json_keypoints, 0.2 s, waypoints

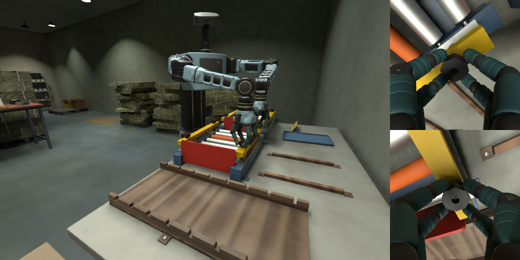R 596 -240 124, 0 0 -100, 100 0 0, 16, tips 18 -16 131, 19 17 131, -19 18 131, -19 -16 131. L 467 50 123, 1 0 -100, 25 97 0, 18, tips 19 17 131, 19 -17 131, -19 -17 131, -19 16 132. Base. Camera 1033 -791 379, -78 55 -28, 58 81 -3
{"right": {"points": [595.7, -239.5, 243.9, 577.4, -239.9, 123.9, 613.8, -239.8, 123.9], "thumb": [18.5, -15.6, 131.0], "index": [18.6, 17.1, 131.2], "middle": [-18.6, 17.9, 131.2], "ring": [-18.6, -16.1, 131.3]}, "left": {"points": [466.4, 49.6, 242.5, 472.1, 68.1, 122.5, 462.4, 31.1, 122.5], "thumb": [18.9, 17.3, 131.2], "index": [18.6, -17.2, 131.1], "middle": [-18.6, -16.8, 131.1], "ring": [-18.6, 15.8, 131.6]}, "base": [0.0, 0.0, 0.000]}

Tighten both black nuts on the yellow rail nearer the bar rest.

{"right": {"points": [596.6, -239.2, 243.8, 586.5, -239.5, 123.8, 606.5, -239.5, 123.7], "thumb": [18.5, 7.8, 118.5], "index": [18.6, -16.8, 110.7], "middle": [-18.6, -16.0, 111.1], "ring": [-18.6, 15.9, 111.2]}, "left": {"points": [466.3, 50.0, 241.9, 469.6, 59.8, 122.0, 464.5, 40.4, 121.9], "thumb": [18.9, -4.2, 121.5], "index": [18.6, 11.4, 116.0], "middle": [-18.6, 13.1, 115.0], "ring": [-18.6, -14.4, 114.5]}}
